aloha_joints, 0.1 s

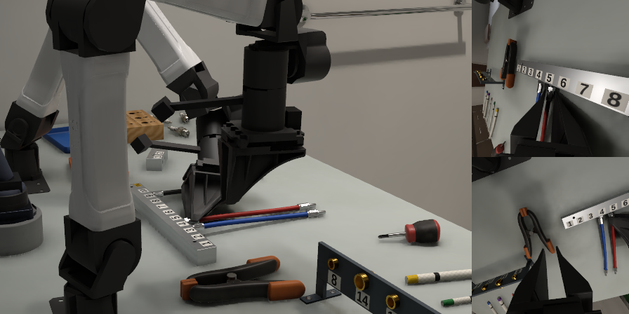R joints 19 -1 106 76 90 23, 267 -210 919, -2 0 -100, 8 100 0, 21. L joints 37 26 115 16 45 46, 274 -39 818, -21 -73 -65, -8 68 -73, 17. Camera -97 -1124 1278, 36 88 -30, 93 -37 2
[0.643, 0.456, 2.007, 0.282, 0.784, 0.796, 0.23, 0.328, -0.013, 1.847, 1.323, 1.564, 0.406, 0.28]

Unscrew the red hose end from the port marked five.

[0.641, 0.455, 2.019, 0.253, 0.771, 0.797, 0.00, 0.328, -0.013, 1.847, 1.323, 1.564, 0.406, 0.28]
